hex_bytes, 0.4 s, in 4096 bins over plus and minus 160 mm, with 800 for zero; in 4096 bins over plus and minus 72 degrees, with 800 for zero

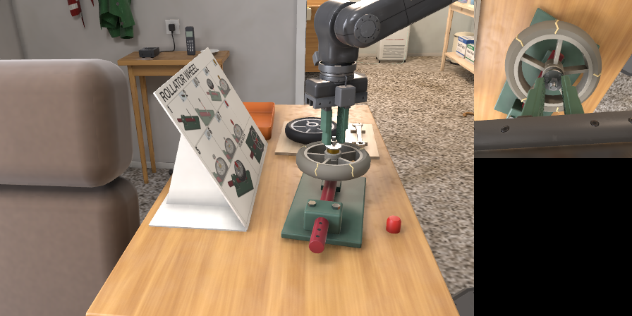R 183 328 826, 0 100 0, 95 0 30, 21. Camera 457, -1 41 91, 100 4 0

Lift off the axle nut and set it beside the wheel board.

7FF8058028037FFC6DCFB
